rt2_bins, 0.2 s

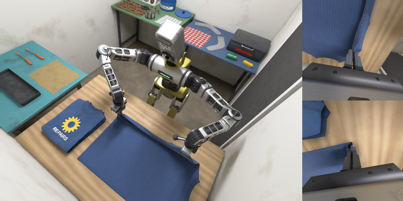R 427 -152 850, 0 0 -100, -100 -1 0, 4. L 447 359 932, 0 0 -100, -100 -1 0, 4. Base. Camera 861 313 1841, -53 -28 -80, -56 83 8

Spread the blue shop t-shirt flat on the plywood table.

0 117 128 128 128 128 128 255 128 128 128 128 128 128 241 140 128 128
